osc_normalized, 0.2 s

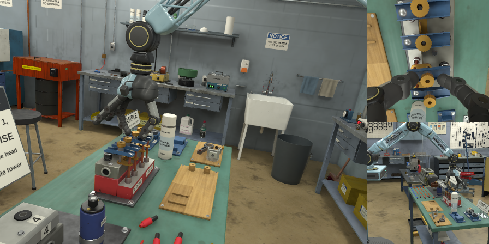R 814 7 155, 1 0 -100, 100 7 1, 30, tips 0 -28 175, 30 122 160, 0 26 178, -30 120 161. Camera 392 674 415, 36 -89 -27, -91 -40 12

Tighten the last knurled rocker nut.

[0.001, 0.001, 0.011, 0.000, 0.000, 0.000, 0.60, 0.000, 0.000, 0.000, 0.000, 0.000, 0.000, 0.000, 0.000, 0.000, 0.000, 0.005, -0.006]
